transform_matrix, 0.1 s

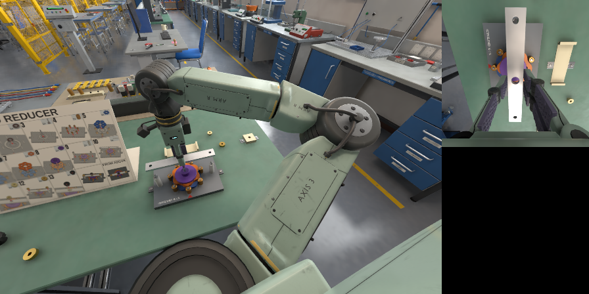R 584 -33 136, 1 0 -100, 100 -9 1, 29. Base. Camera 230 -30 521, 64 -26 -72, -38 -93 0
matrix: 0.088 0.996 0.008 0.584 0.996 -0.088 -0.004 -0.033 -0.003 0.009 -1.000 0.136; gripper: 0.029
base: 0.000 0.000 0.000

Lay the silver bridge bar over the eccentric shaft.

matrix: 0.087 0.996 0.001 0.578 0.996 -0.087 0.000 -0.032 0.000 0.001 -1.000 0.125; gripper: 0.020
